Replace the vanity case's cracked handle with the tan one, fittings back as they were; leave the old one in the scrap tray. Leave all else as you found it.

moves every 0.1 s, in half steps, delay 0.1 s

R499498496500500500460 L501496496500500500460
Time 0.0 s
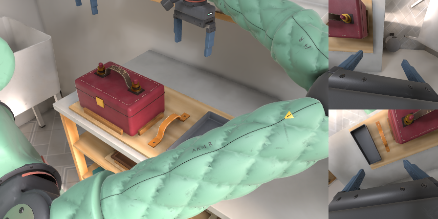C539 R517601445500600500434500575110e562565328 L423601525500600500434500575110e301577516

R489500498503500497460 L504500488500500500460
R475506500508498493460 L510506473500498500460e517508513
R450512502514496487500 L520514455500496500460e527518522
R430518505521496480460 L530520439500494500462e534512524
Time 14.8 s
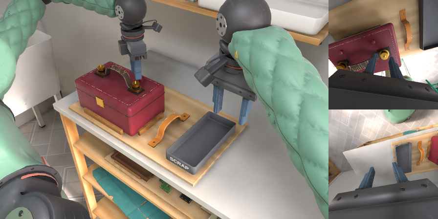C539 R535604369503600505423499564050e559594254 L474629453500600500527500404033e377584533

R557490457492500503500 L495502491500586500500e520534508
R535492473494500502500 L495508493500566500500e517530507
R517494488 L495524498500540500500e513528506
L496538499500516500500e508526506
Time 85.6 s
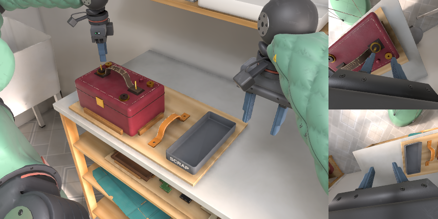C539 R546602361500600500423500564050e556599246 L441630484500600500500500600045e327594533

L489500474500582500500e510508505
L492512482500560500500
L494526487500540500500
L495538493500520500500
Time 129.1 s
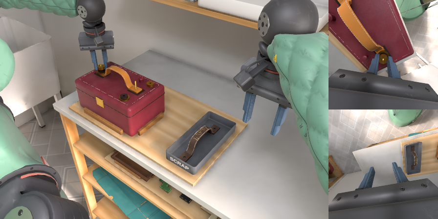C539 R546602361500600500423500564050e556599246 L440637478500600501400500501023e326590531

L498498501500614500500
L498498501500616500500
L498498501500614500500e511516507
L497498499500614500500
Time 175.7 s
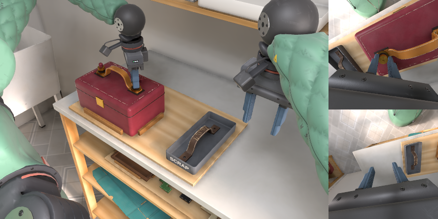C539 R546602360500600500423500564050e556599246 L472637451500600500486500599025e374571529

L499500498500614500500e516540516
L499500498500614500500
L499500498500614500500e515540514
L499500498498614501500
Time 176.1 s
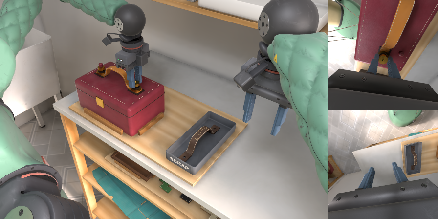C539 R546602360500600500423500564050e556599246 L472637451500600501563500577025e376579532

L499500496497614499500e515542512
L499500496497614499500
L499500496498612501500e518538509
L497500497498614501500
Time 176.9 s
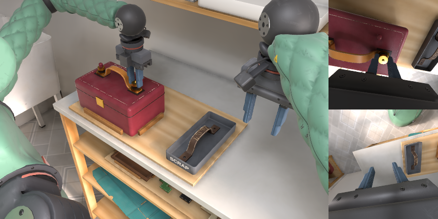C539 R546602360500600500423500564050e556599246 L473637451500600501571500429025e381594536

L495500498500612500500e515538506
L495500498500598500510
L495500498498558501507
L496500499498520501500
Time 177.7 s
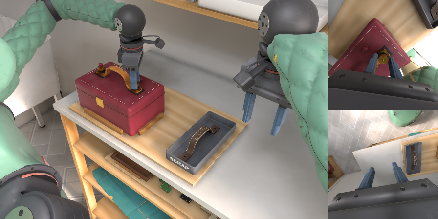C539 R546602360500600500423500564050e556599246 L472638451500600500494500400032e383602537

L497496499502390499500e494470496
L497498499500390500500
L496498501500390500500e492470494
L496496501500388500500
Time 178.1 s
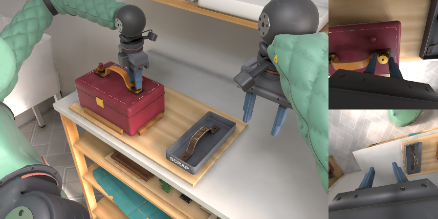C539 R546602360500600500423500564050e556599246 L473638451500600500564500423032e381595536

L497496499499386498500e493470492
L497498499499386498500
L496496501500386500500e495470491
L496496501500390500500
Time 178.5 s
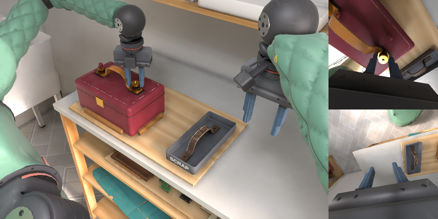C539 R546602360500600500423500564050e556599246 L473638451500600500600500496032e378588534

L498496501500386500500e496464489
L497498499500388500500
L497496499500390500500
L496498501500390500500e496470489
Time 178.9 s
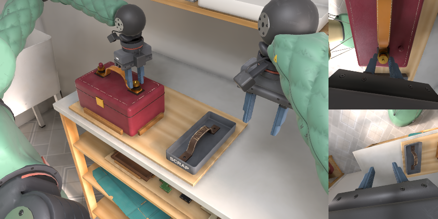C539 R546602360500600500423500564050e556599246 L473637451500600500571500571032e376580532

L496498501500388500500
L497496499500388500500e497464486
L497496499500386500500
L498496501502384499500e497462484
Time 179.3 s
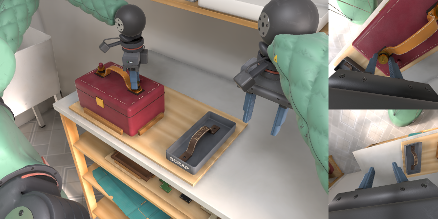C539 R546602360500600500423500564050e556599246 L472637451499600500496500600032e375572529

L496498501500384500500e495460480
L496496501499384498500
L498496501499382498500e497460480
L497498499500384500500
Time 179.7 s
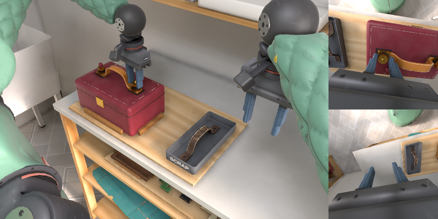C539 R546602360500600500423500564050e556599246 L473637451500600500421500561032e372563525

L497498499500384500500e502456474
L496498501500384500500
L496496501502404499468e500462477
L496496499500448500500
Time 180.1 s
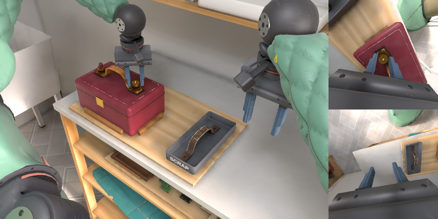C539 R546602360500600500423500564050e556599246 L473637451500600500402500480032e370554520

hold
hold
hold
hold
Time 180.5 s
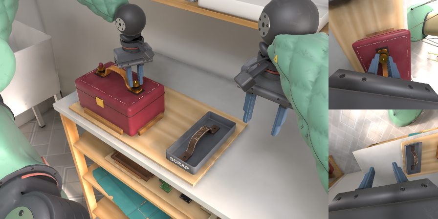C539 R546602360500600500423500564050e556599246 L473637451500600500409500458023e370551518

L496498501500522500500
L496498501500568500500e513532519
L496498501500606500500
L496498501500614500500e517550530
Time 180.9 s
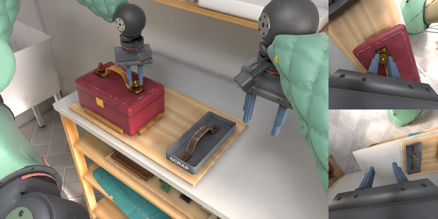C539 R546602360500600500423500564050e556599246 L473637451500600500401500490023e370553520

L496498499500616500500
L496498499500616500500e515546524
L496498499500614500500
L496498501500612500500e516546522
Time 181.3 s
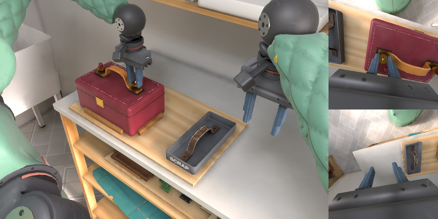C539 R546602360500600500423500564050e556599246 L473637451500600500426500568023e372563525

L496498501500616500500
L496498501500616500500e517544518
L496498501500612500500
L496498501500614500500e516542516
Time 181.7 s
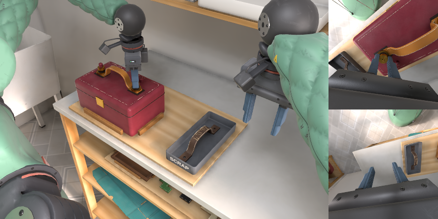C539 R546602360500600500423500564050e556599246 L473637451500600500502500600023e374572529

L496498501500614500500
L496498501500616500500e517542513
L496498501501614502500
L496498501500614500500e515540512
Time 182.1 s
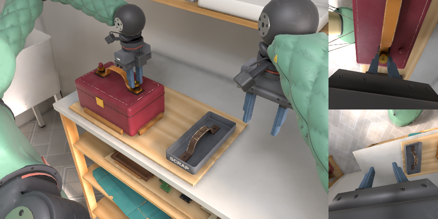C539 R546602360500600500423500564050e556598246 L473637451500600500576500565023e376580532

L496498501500616500500
L496498501500614500500e516536509
L496498501500612500500
L496498501502614499500e517536507
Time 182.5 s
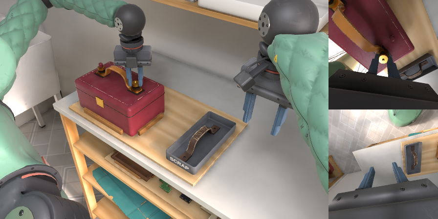C539 R546602360500600500423500564050e556598246 L473637451500600499599500487023e378588535

L496498501502616499500
L496498501500614500500e515538507
L496498501500616500500
L496498501500614500500e518536504
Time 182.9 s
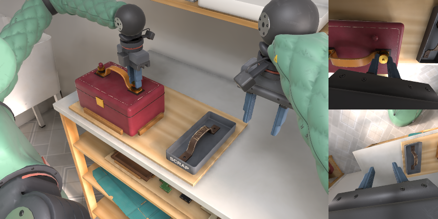C539 R546602360500600500423500564050e556599246 L473637451500600500555500417023e380595536

L496498501500612500500
L496498501500612500500e516532503
L496498501500616500500
L496498501500602500510
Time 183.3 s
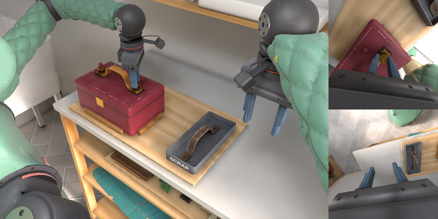C539 R546602360500600500423500564050e556599246 L473637451500600500475500403023e383602537

L496498501500558500509
hold
hold
hold
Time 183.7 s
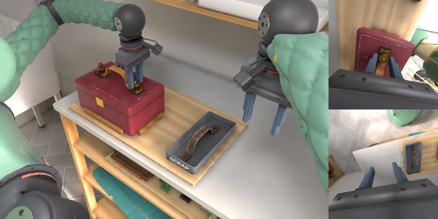C539 R546602361500600500423500564050e556599246 L472637451500600500442500419032e384606538

hold
hold
hold
L497498499500454500500e497486499
L497498499500406500500
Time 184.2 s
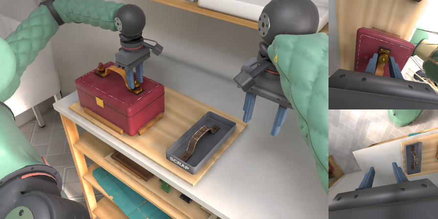C539 R546602360500600500423500564050e556599246 L472637451500600500442500419032e385606538

L497496499502388499500e494468496
L498496501502388499500
L496496501499386498500e490472495
L496498501499386498500
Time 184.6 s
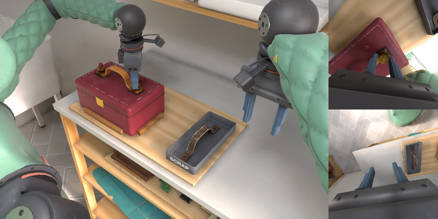C539 R546602360500600500423500564050e556599246 L473637451499600501514501401032e383599537

L496496501500386500500e494470494
L497498499500386500500
L497496499500384500500e495472493
L497498499500384500500e493466492
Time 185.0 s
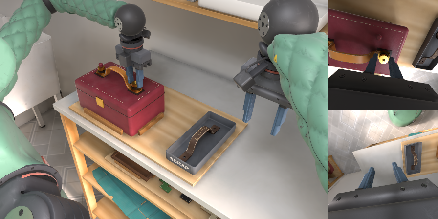C539 R546602360500600500423500564050e556599246 L472637451500600500582500443032e380593536

L498498501500386500500
L498498501500388500500
L496498501500388500500e495470491
L496498499500384500500
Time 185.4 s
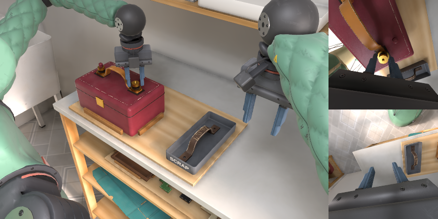C539 R546602360500600500423500564050e556599246 L473637451500600500597500524032e378586534

L497496499502386499500e496464489
L497496499502386499500
L498496501500386500500e496468489
L498498501499386498500
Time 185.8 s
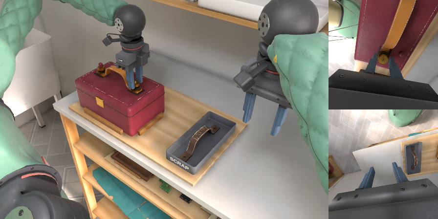C539 R546602360500600500423500564050e556599246 L472637451500600501546500589032e376577531

L496498501499386498500e495464485
L496498499500386500500
L497496499500384500500e498460482
L497496499500386500500
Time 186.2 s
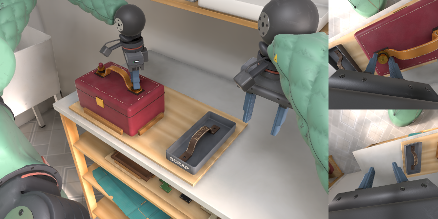C539 R546602360500600500423500564050e556598246 L472637451500600500464500593032e374569528

L498496501500386500500e498462482
L498498501499386498500
L496498501499386498500e496458476
L496498499500384500500
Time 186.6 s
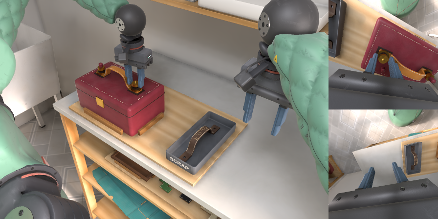C539 R546602360500600500423500564050e556599246 L473637451500600500406500535032e372561524

L497496499500384500468
L498498501500420500500e504470482
L496498501500468500500
hold
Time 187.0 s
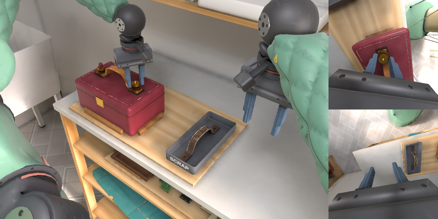C539 R546602360500600500423500564050e556599246 L472637451500600500408500461028e370551519

L496498499500502500500
L497498499500540500500
L497498499500586500500e515542524
L496498501500612500500
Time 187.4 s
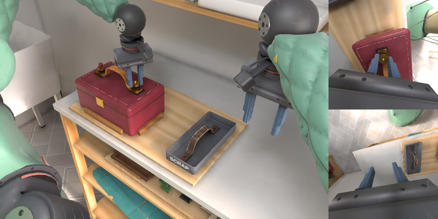C539 R546602360500600500423500564050e556598246 L473637451500600500405500469024e370552519

L496498501500620500500e514552529
L496498501500618500500
L496498501500618500500e517548524
L496498501500620500500
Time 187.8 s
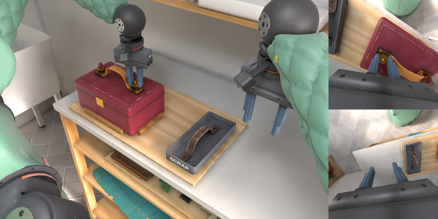C539 R546602360500600500423500564050e556599247 L473637451500600500413500549023e372562525

L496498501500616500500e516546522
L496498501500616500500
L496498501500614500500e517544518
L496498501500614500500
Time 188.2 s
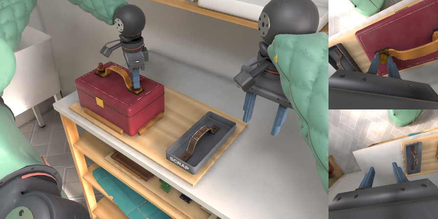C539 R546602360500600500423500564050e556598246 L473637451500600500482500598023e374572529

L496498501500610500500e513540514
L496498501500610500500
L496498501500612500500e517538511
L496498501500614500500
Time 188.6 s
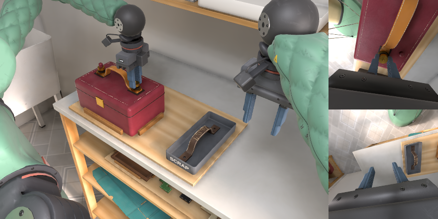C539 R546602360500600500423500564050e556599246 L473637451500600500561500580023e376580532

L496498501500612500500e516536509
L496498501501612502500
L496498501500612500500e517536507
L496498501500612500500
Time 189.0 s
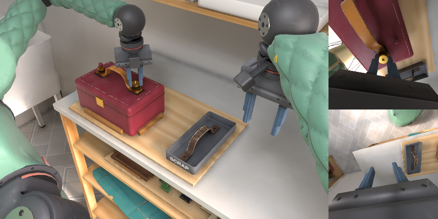C539 R546602360500600500423500564050e556599246 L473637451500600500600500508023e378587534

L496498501500612500500e517536507
L496498501500612500500
L496498501500612500500e515538507
L496498501500614500500
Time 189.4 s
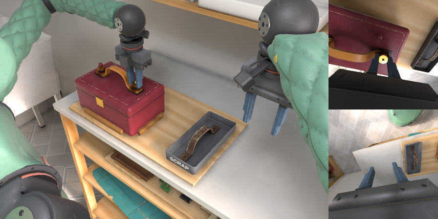C539 R546602360500600500423500564050e556598246 L473637451500600500574500432023e380594536

L496498501500614500500e517536505
L496498501500604500510
L496498501500566500509
L496498501500526500500
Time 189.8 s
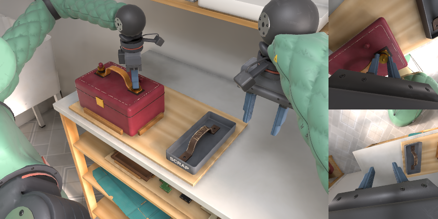C539 R546602360500600500423500564050e556598246 L473637451500600500502500400023e383601537

hold
L497498499500492500500
L497498499500452500500e501484496
L497496499500412500500
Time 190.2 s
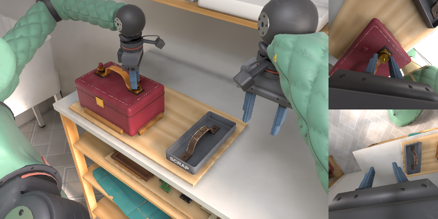C539 R546602360500600500423500564050e556599246 L472638451500600500492500400032e383602537

L498496501502392499500e492470496
L498498501502388499500
L497496499499388498500e494472494
L497496499499388498500
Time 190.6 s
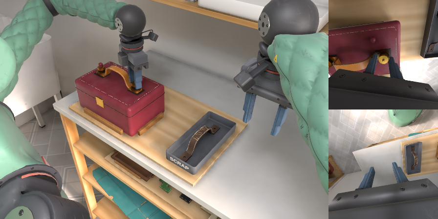C539 R546602360500600500423500564050e556599246 L473638451499600501560501420032e381596536

L496498501500388500500e494472494
L497498499500386500500
L497498499500386500500e495468491
L497498499500388500500
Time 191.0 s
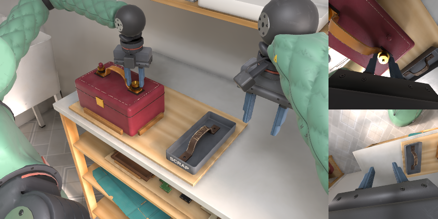C539 R546602360500600500423500564050e556599246 L472638451500600500600500491032e379589535

L496496501500390500500e495470491
L496496501500386500500
L496496501500386500500e494468489
L497498499500386500500
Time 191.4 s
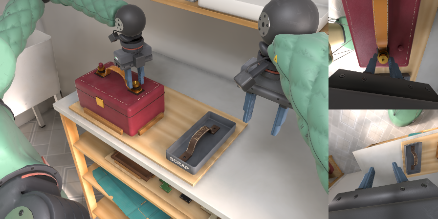C539 R546602360500600500423500564050e556599246 L472637451499600500574500567032e377581533

L497498499500388500500e497466486
L498498501500386500500
L498496501502388499500e495462487
L498496501501386497500
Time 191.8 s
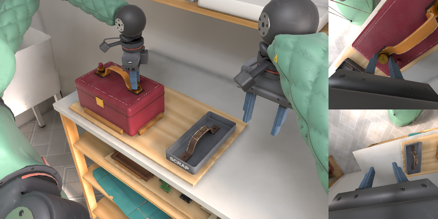C539 R546602360500600500423500564050e556599246 L472638451499600500499500600032e375574530

L496496499499382498500e494462483
L496498499500382500500
L497498499500382500500e500460481
L498498501500382500500
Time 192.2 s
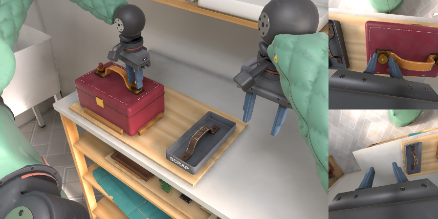C539 R546602360500600500423500564050e556599246 L472637451500600500424500565032e373565526

L498496501500382500500e498456475
L496498501500382500500
L497496499499396498468e500458475
L497498499499440498500
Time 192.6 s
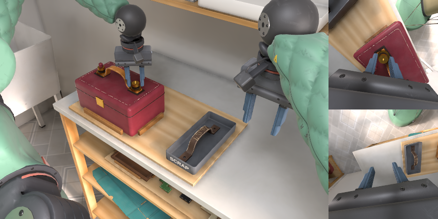C539 R546602360500600500423500564050e556599246 L473637451499600500401499484032e371555521

hold
L496498501500498500500
hold
hold
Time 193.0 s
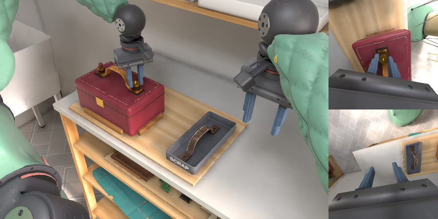C539 R546602360500600500423500564050e556598246 L473637451500600500409500458024e370551519

L496498501500550500500
L496498501500598500500e515546526
L496498501500616500500
L496498499500618500500e518550528
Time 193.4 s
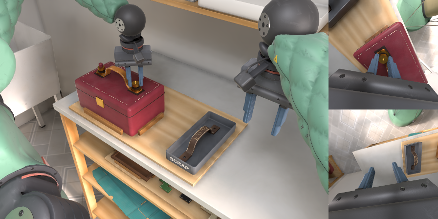C539 R546602360500600500423500564050e556599246 L473637451500600500400500502024e371556521

L496498499500618500500
L496498499500618500500e517548524
L496498501500620500500
L496498501500620500500e517548519
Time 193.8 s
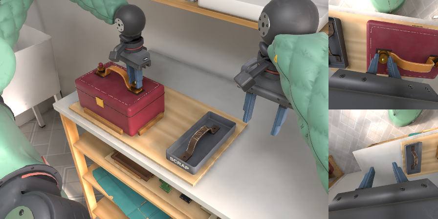C539 R546602360500600500423500564050e556598246 L473637451500600500437500577024e373566526

L496498501500618500500
L496498501500616500500e516542516
L496498501500614500500
L496498501500614500500e517540513
